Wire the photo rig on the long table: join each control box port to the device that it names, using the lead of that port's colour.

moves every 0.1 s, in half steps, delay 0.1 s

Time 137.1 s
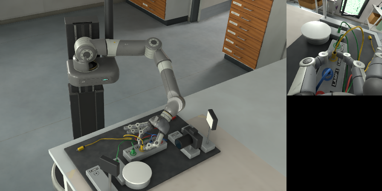C535 R515801580440552440425488564009t500483675i530623659m500515677r470623659e525727707

Rt500535479i500492506r500492506
Rt500534480i500492506r500492506
Ri500492505r500492505
Ri500492505r500492505
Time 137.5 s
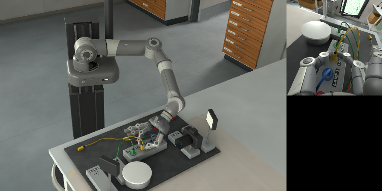C535 R515801580440552440425488565007t500485674i530613667m500515677r470612667e525727707

Ri500495503r500493504
R499500502i500494503r500493504
R499504502
R499506502i500495503r500495503
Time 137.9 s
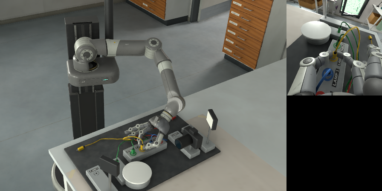C535 R515801580440552440425488565007t500485674i530605672m500515677r470603672e525727707

R497510501i500495502r500496502
R497512501
R499516502
R499518502i500497501r500498500
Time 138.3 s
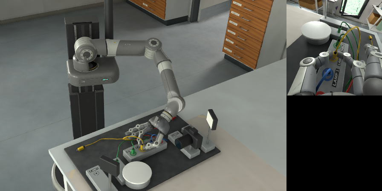C535 R515801580440552439425488565007t500485673i530598675m500515677r470598675e525728707

R498520499
R497524501r500498501
R497524501
R497524501
